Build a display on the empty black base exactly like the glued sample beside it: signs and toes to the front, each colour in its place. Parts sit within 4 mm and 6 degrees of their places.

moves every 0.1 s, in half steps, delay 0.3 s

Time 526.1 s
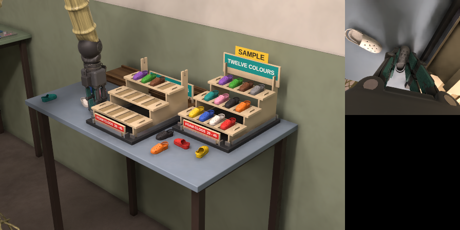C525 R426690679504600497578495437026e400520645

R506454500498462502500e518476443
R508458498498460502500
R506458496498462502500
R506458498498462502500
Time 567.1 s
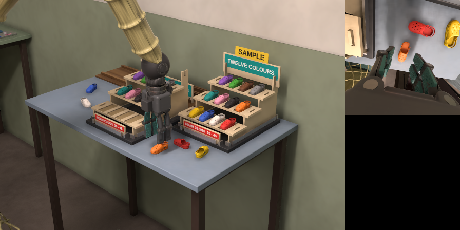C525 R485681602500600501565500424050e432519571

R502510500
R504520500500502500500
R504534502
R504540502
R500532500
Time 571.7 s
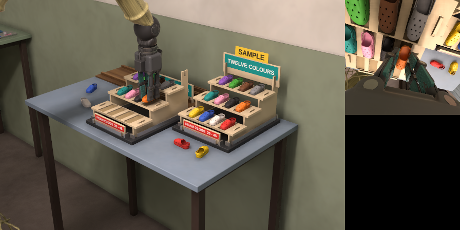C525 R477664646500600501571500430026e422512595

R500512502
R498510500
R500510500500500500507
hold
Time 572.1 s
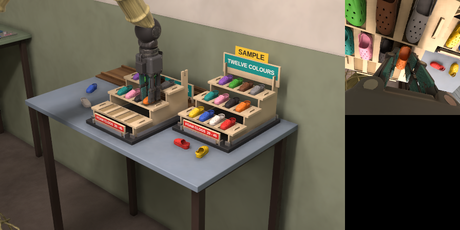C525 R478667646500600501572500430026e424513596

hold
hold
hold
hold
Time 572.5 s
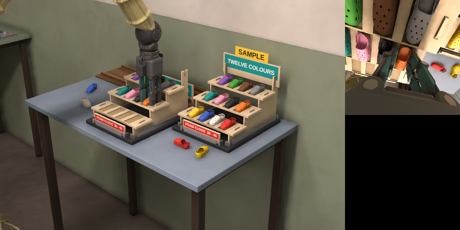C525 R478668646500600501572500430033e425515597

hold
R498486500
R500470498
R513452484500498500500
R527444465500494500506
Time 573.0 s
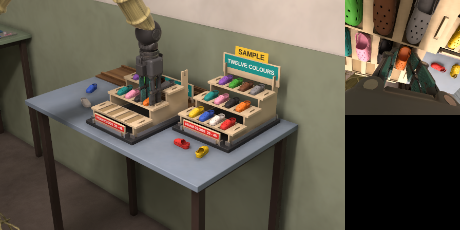C525 R478668646500600501572500430033e425515597

R548464440500492500500
R563494422500490500509e527516425
R571516417500488500500e541530426
R569526417500488500504e541534434
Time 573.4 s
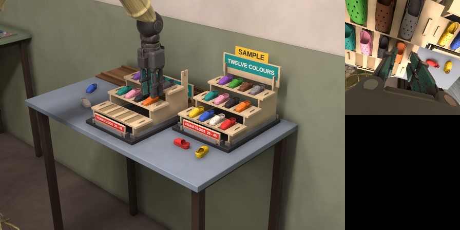C525 R481659643500600501573500432037e422511590

R567530417500488500500e540538442
R565532418498488498500e538540443
R565536418498488498500
R565540420500490498500
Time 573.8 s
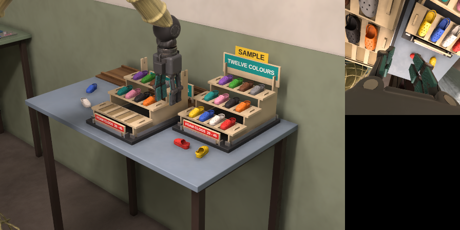C525 R495661626500600501579501438050e429516574

R563544422500490500500
R557548428500490500500
R542550448498492498500
R525548471
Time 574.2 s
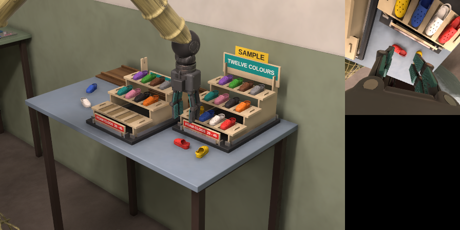C525 R510669608500600501584501445050e438526561

R508532490
R500514500500500498500
R498502502
hold
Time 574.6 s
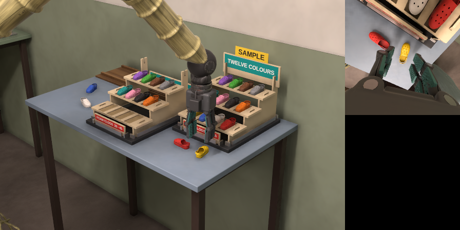C525 R519680596500600501587501450050e445536555

hold
hold
hold
hold
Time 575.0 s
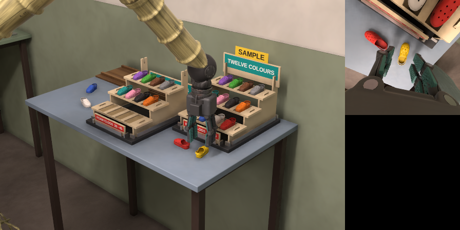C525 R519682596501600501587500450050e446537555

hold
R502508500500498500500
R504518500
R502532500
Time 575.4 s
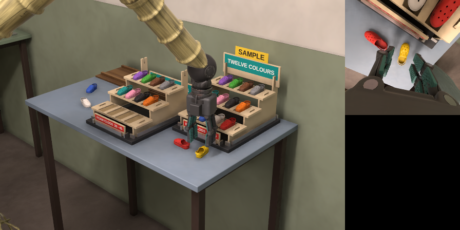C525 R519682596501600501587500450050e446537555

R500540502
R498532502
R500516500
hold
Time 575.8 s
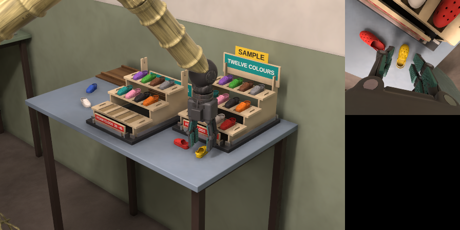C525 R520686596501600501587500451050e448540556

hold
R498498502500498500473
R498500502
hold
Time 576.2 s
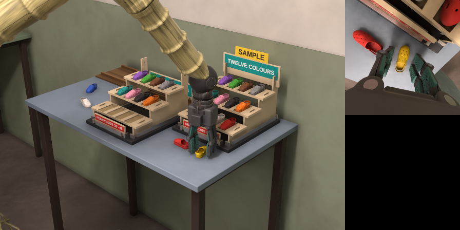C525 R520690596501600501587500451050e450543557

hold
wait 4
R498484502
R496468504500498500500
R488452510500486500500e481474481
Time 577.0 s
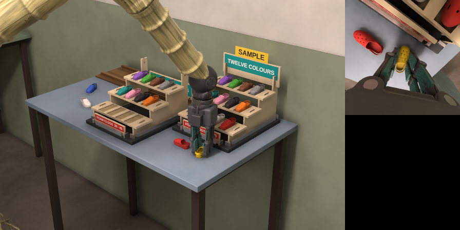C525 R520690596500600501587500451026e450543557

R477446515500476500500e475470477
R471452519500468500500e475472479
R469460523500462500500e479478481
R469466525498460500500e483482481
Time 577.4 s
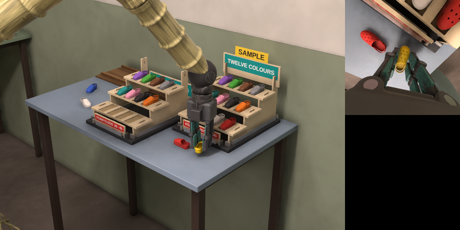C525 R519685597500600501589500455026e447539555

R465470525498462500500e485484483
R463474527500462500500e485486483
R463474529500462500500
R463476529500462500500
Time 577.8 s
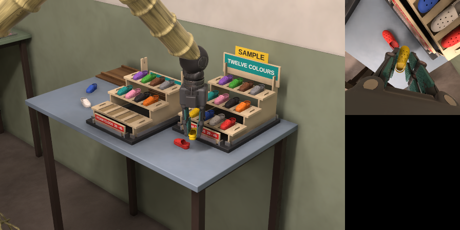C525 R513676601501600501598499480026e442534551

R463478529500462500500
R461480526500460502500
R461480528500460502500
R461482528500462500500
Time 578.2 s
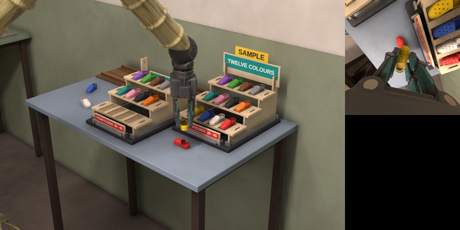C525 R505670607501600501600499509026e439530548

R461482530500462500500
R459482528500462500500
R459484528500462500500
R461484528500462500500e499502486
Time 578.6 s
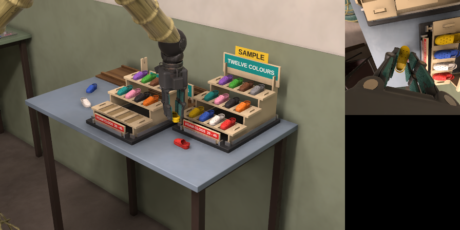C525 R497666613501600501593499537026e436528546

R459486530500460502500
R461486530500462502500
R459488530500462500500
R459486530500462500500
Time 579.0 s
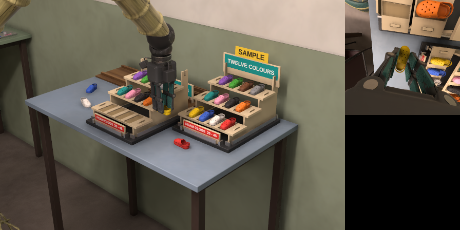C525 R488663619501600501578499562026e435527544

R459486530500460500500
R461488528500462500500
R459488530500462500500
R459488530500462502500e504508494
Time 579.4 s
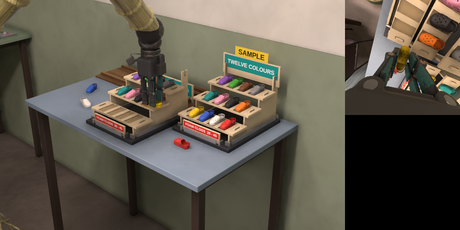C525 R480660626501600501557499582026e434527543

R459488530500460502500
R459492528500462500500
R459492530500462500500
R459492530500462500500
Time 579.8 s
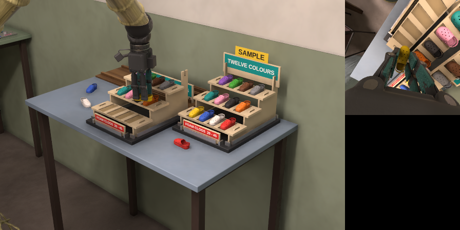C525 R471657632501600500531499595026e434527543

R459494530502462500500
R459496530502462502500
R459498530500460502500
R459500530500460500500e511508514
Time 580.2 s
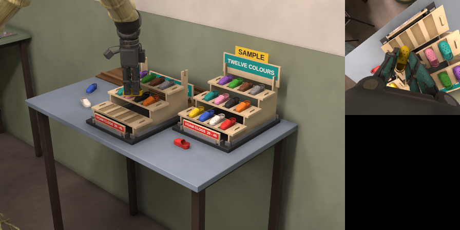C525 R463656638501600500506500600026e435527545

R457502530500462500500e513510515
R459506528500462500500
R461510528500462500500
R461516530500462500500
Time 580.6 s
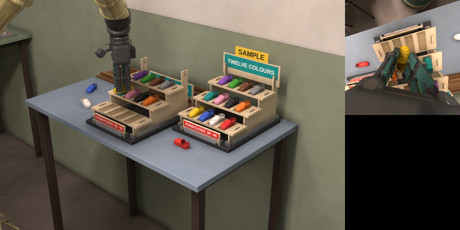C525 R454655645501600501473500596026e437528548

R461522528500462502500
R465536525500464502500
R471548521502468500500
R481558515502480500500
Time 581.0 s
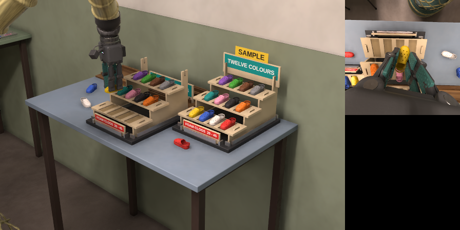C525 R445657651501600500447500585026e439529554

R490558508e523524535
R496542502
R498518500
R498504500
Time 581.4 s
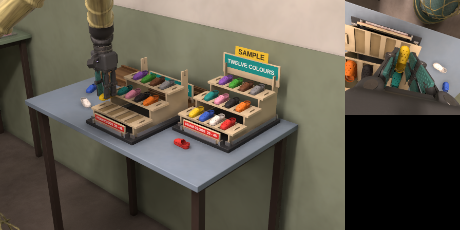C525 R439667656501600501429500571026e444533563

hold
R500500500
hold
hold
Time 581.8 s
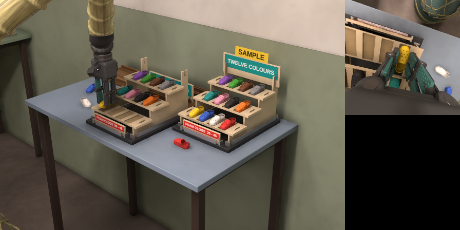C525 R438673656500600501429500570026e446535567

hold
R502504502
R506508504500498500500
R506512502
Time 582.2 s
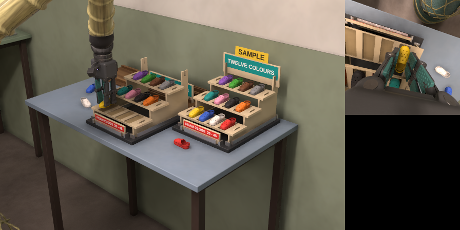C525 R438673656500600501429500570026e446535567

R504512502
R502510502
R500508502500500500507
hold
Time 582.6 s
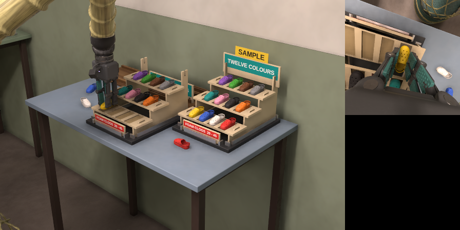C525 R439675656500600501428500570026e447536567

R500502500
hold
hold
hold
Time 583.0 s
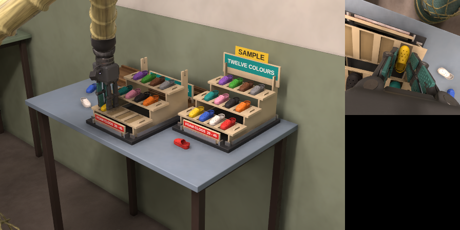C525 R440677657500600501428500570033e447537569

R498486500
R498468500
R496442506500498500500
R493426518500494500503e481478473
R484426545500488500500e484480503
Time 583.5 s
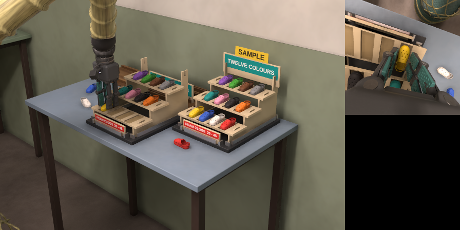C525 R440675657500600501428499570033e447537568

R473440571498484500508e488482542
R466466591498482500500e495488576
R464490599500480500506e498498596
R462508603500480500500e502506606
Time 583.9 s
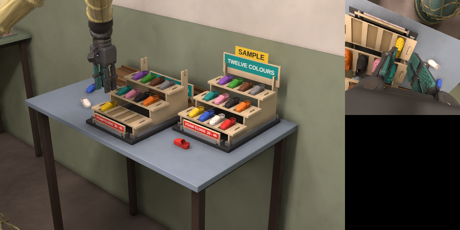C525 R437660663500600501424499565039e443532565

R462518601500482500503e502516606
R462526601502482500500
R462528599502482500500
R462530599502482500500
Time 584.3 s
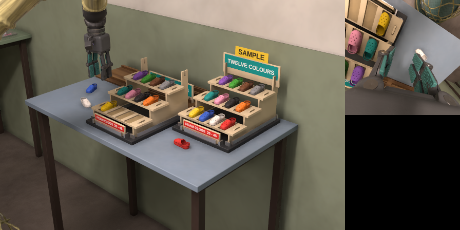C525 R430658684501600500416501554049e442531584

R462534599502482500500
R462538599502486500500
R464540597502492500500e488544598
R466542593
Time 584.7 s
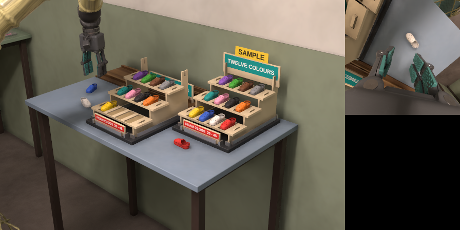C525 R423663702501600500410501544050e441535607

R469548585
R476550563
R485548537
R495534514
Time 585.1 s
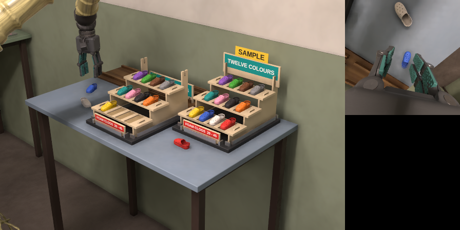C525 R414673725501600500407501537050e438544628

R500518502
R500506500500500500500
hold
hold
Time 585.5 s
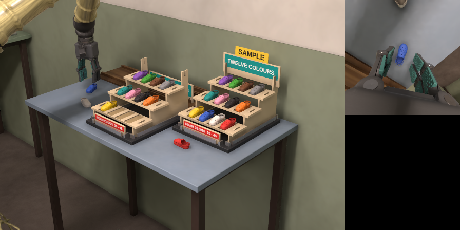C525 R412681733501600500407501538050e435551640

hold
hold
hold
R502510500
R504522500
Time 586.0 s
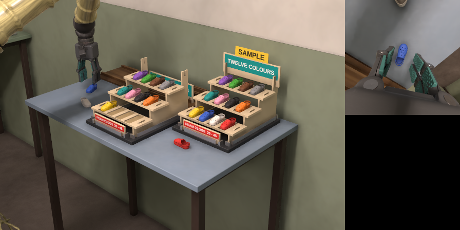C525 R412682733501600500407501537050e435551640

R504534500
R502540502500502500500
R500532500
R500518500
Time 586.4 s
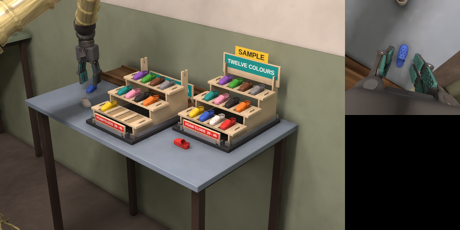C525 R412685733501600500407500538050e436552641

R500506500
hold
hold
R500500500500500500473
